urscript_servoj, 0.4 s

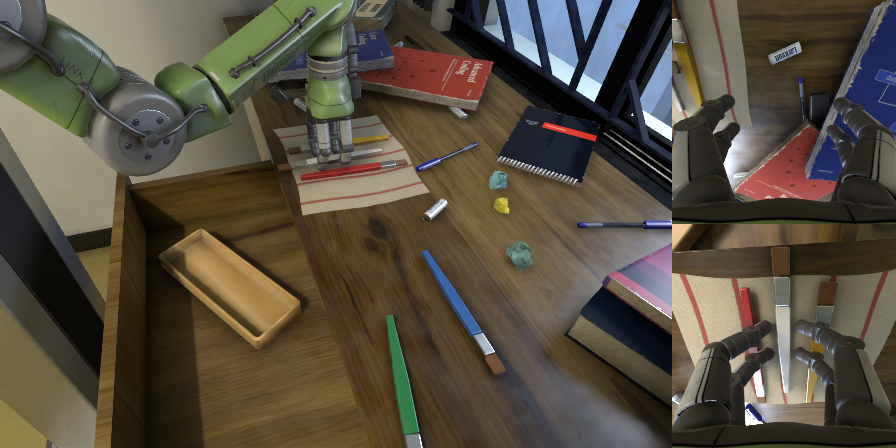R joints -27 6 13 89 128 138 67, 446 -10 817, 0 0 -100, 3 100 0, 25, tips 18 -20 146, 18 21 146, -18 20 147, -18 -20 147. L joints -2 -10 66 50 49 -133 -41, 516 184 888, 0 0 -100, 4 100 0, 110, tips 18 63 147, 18 -63 147, -18 -63 147, -18 63 147. Torso joints 736. Base. Camera 265 -617 1256, 22 69 -69, 95 -30 0
servoj([-0.4740, 0.1048, 0.2301, 1.5517, 2.2289, 2.4047, 1.1618]) # right
rq_move(204) # right
set_thumb([0.018, -0.020, 0.146]) # right
set_index([0.018, 0.021, 0.146]) # right
set_middle([-0.018, 0.020, 0.147]) # right
set_ring([-0.018, -0.020, 0.147]) # right
servoj([-0.0329, -0.1783, 1.1527, 0.8713, 0.8585, -2.3281, -0.7150]) # left
rq_move(32) # left
set_thumb([0.018, 0.063, 0.147]) # left
set_index([0.018, -0.063, 0.147]) # left
set_middle([-0.018, -0.063, 0.147]) # left
set_ring([-0.018, 0.063, 0.147]) # left
set_torso([0.736])
set_base([0.000, 0.000, 0.0000])

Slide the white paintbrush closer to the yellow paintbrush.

rq_move(230) # right
set_thumb([0.018, -0.013, 0.146]) # right
set_index([0.018, 0.014, 0.147]) # right
set_middle([-0.018, 0.013, 0.147]) # right
set_ring([-0.018, -0.012, 0.147]) # right
rq_move(31) # left
set_index([0.018, -0.064, 0.147]) # left
set_base([0.000, 0.000, 0.0001])
